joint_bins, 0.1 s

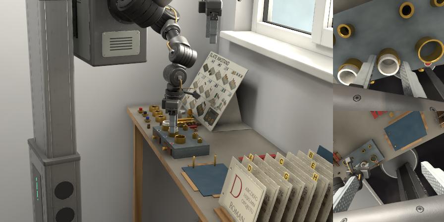R joints 143 15 -125 132 -44 27 -132, 381 -136 457, 0 0 -100, -45 -89 0, 110. L joints 74 7 -118 104 -64 -23 -33, 372 75 75, 0 0 -100, -62 -78 0, 43. Torso joints 896. Base. Camera -502 -1456 701, 46 84 -30, 88 -47 3

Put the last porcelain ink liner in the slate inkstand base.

128 128 128 128 128 128 128 255 131 129 130 132 126 129 131 99 128 128 128 128
